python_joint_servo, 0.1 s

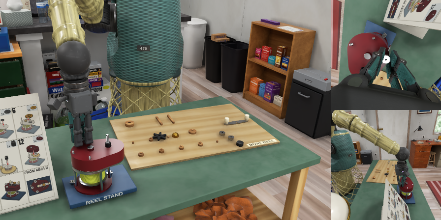R joints 126 8 19 74 -24 -57 80, 913 -154 153, 0 0 -100, -87 -49 -1, 16. Torso joints 551. Camera 1755 50 631, -91 3 -42, 3 100 2
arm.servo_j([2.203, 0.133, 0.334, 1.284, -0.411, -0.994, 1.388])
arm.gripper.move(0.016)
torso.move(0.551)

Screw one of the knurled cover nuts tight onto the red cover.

arm.servo_j([2.224, 0.060, 0.227, 1.285, -0.267, -0.974, 1.796])
arm.gripper.move(0.008)
